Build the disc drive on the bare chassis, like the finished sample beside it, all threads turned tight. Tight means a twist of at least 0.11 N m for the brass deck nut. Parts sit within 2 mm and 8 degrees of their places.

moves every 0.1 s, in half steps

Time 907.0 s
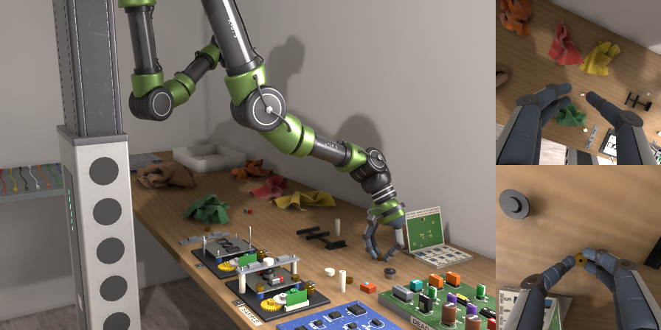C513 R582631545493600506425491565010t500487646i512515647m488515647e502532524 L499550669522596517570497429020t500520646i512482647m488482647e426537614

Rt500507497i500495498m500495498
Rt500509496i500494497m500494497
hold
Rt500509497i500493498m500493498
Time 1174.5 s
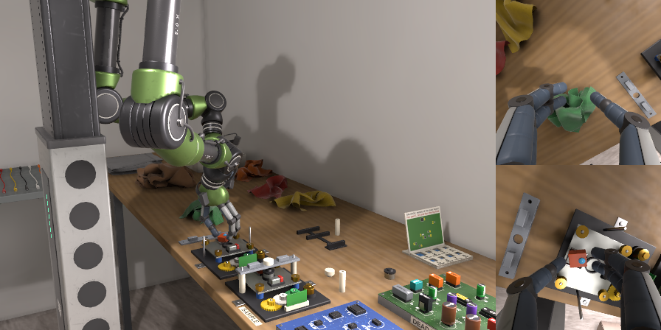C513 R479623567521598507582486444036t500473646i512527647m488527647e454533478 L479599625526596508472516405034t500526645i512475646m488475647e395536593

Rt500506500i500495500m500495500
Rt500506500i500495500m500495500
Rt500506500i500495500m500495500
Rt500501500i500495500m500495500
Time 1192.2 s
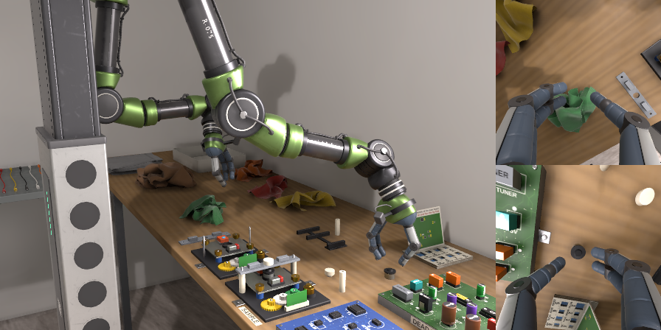C513 R580621520495600504425494566038t500472645i512527647m488527646e491533512 L479599625526596508472516405034t500526645i512475646m488475647e395536593

hold
hold
hold
R498498501
R499498503
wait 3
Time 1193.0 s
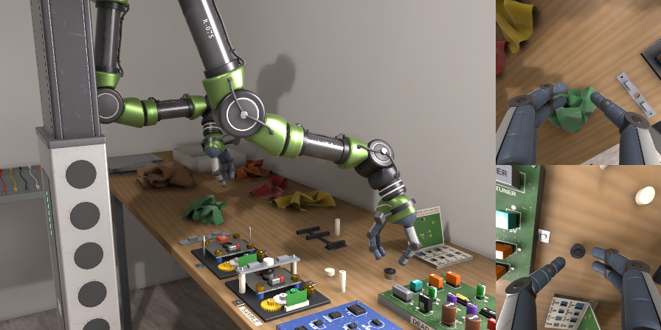C513 R580621521495600504425494566038t500472645i512527647m488527646e491533512 L479599625526596508472516405034t500526645i512475646m488475647e395536593

R497514499
R497530499
R496542500502500499500
R496542501
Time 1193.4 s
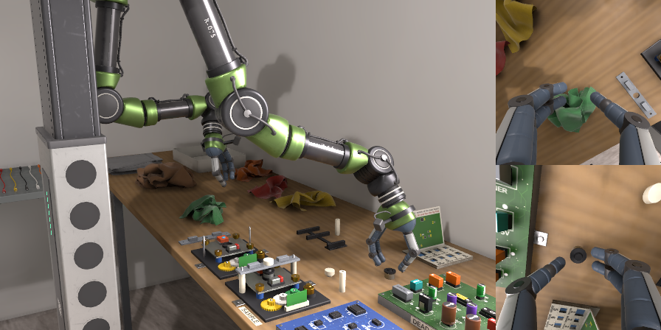C513 R580626521495600504425494566038t500472645i512527647m488527646e493533512 L479599625526596509472516405034t500526645i512475646m488475647e395536593

R498536501
R498526501t500504500i500496500m500496500
R497516499i500495500
Rt500504500m500496500
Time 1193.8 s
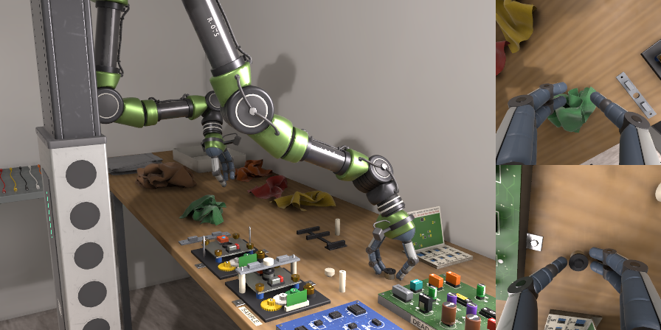C513 R580631521495600504425493566031t500475645i512524647m488524646e496532513 L479599625526596509472516405034t500526645i512475646m488475647e395536593

Rt500504500i500495500m500496500
Rt500504500i500495500m500496500
Rt500504500i500495500m500496500
Rt500504500i500495500m500496500
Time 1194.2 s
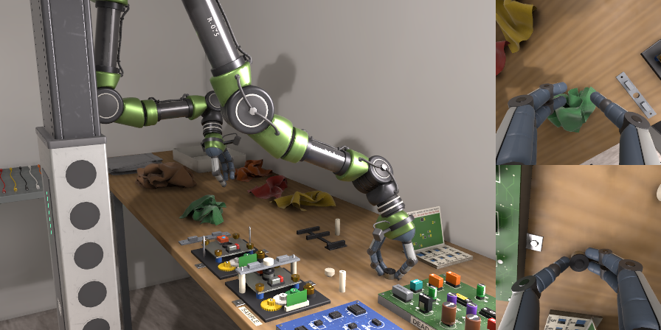C513 R580631521495600505425494566022t500480645i512518647m488520646e496531513 L479599625526596509472516405034t500526645i512475646m488475647e395536593

Rt500504500i500495500m500496500
Rt500504500i500495500m500496500
Rt500499500i500499500m500499500
Rt500505498i500496498m500497499
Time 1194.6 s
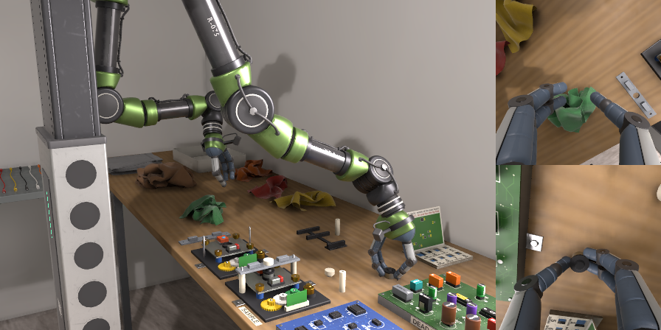C513 R580631521495600505425494566019t500481646i512516647m488518647e496531513 L479599625526596508472516405034t500526645i512475646m488475647e395536593

Rt500511496i500492497m500493498
Rt500515493i500489495m500490496
Rt500513495i500489496
Rt500513495i500488496m500489496
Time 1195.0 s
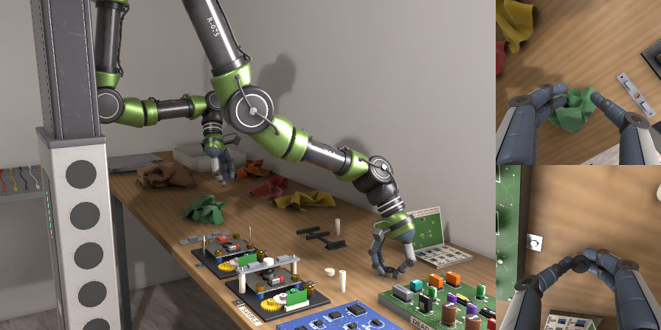C513 R580631521495600505425494566014t500484644i512515646m488517646e496531513 L479599625526596509472516405034t500526645i512475646m488475647e395536593

hold
hold
R498484501
R494466502500502500500
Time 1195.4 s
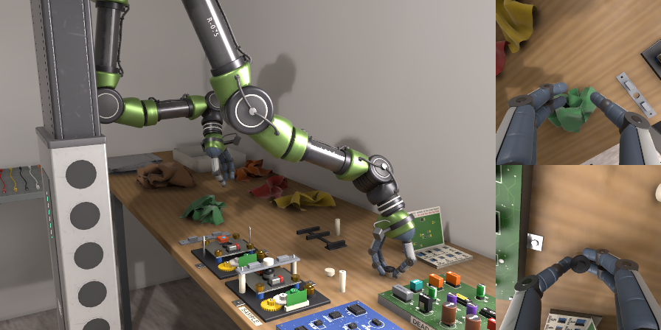C513 R580630521495600504425494566014t500484644i512515646m488516646e496532513 L479599625526596508472516405034t500526645i512475646m488475647e395536593

R481448507500510500500
R462438513498520501500
R434436524499538503500
R406442535499556503500
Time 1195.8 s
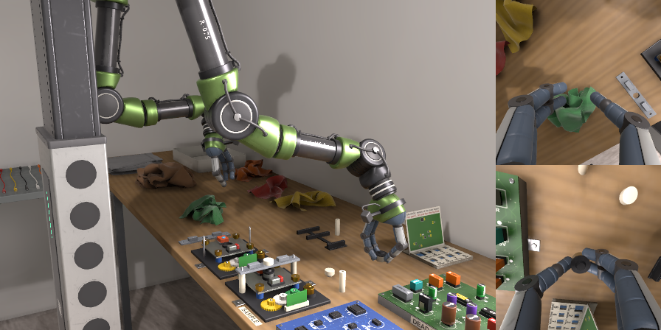C513 R574620523496600505435494576014t500484644i512514646m488516646e488534512 L479599625526596509472516405034t500526645i512475646m488475647e395536593

R380454545500572504500
R362466553500582504500
R349478558500590506500
R343488560501596504500
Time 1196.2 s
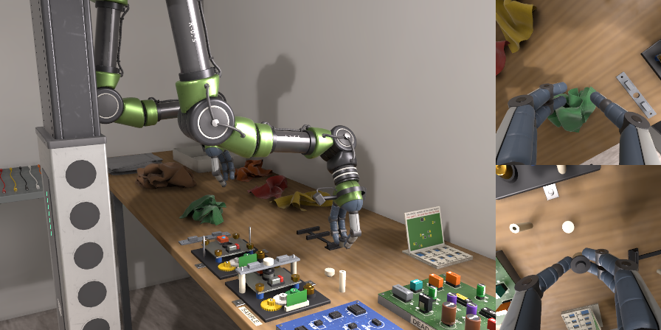C513 R551615532497600507476493597014t500484644i512514646m488516646e474537510 L479599625526596509472516405034t500526645i512475646m488475647e395536593

R341494561508596499500
R340498559515596494500
R341500554521594494500
R341500554525594497500
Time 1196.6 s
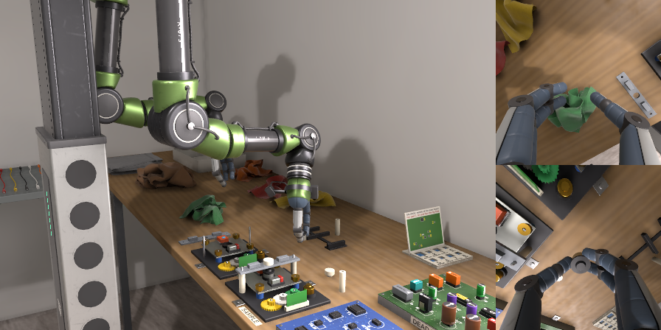C513 R526615542507599514529484595014t500484644i512514646m488516646e461538503 L479599625526596508472516405034t500526645i512475646m488475647e395536593

R343502554526592505500
R344502557523592515500
R349506558516590524500
R354510555507588529500
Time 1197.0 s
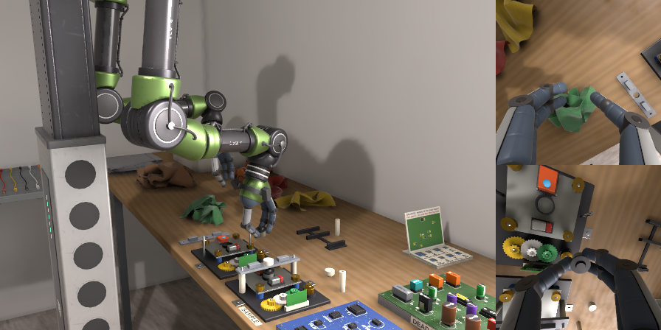C513 R501615551510597521572479566014t500484644i512514646m488516646e451536492 L479599625526596509472516405034t500526645i512475646m488475647e395536593

R365518551497582529500
R380526545489572526500t500511496i500489495
R414532532490552519500
R449532518494530511500
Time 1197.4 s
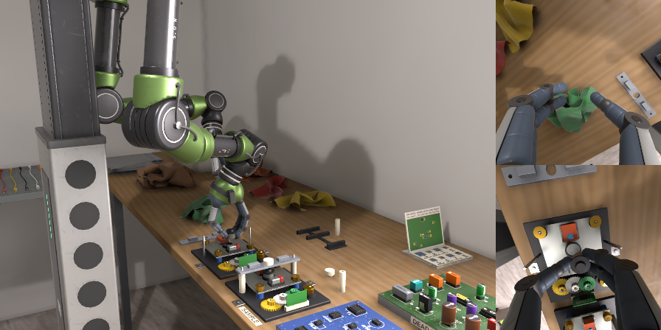C513 R483619558505599513593491535014t500484644i512514646m488516646e452535488 L479599625526596508472516405034t500526645i512475646m488475647e395536593

R477526507
R491516504
R496508501501502502500
hold
